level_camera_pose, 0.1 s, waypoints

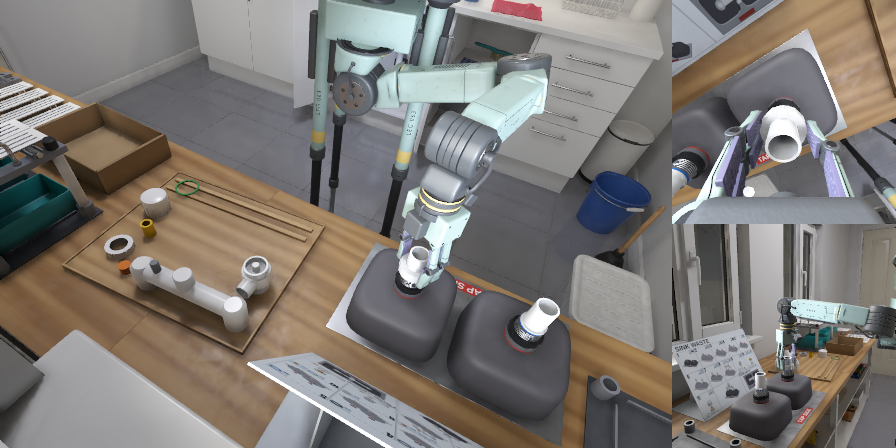R 180 502 401, 0 100 0, -55 0 83, 54. Base. Camera 659, 5 72 69, 100 -7 0
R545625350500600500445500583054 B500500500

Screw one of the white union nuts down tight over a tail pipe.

R545627350500600499445500583044
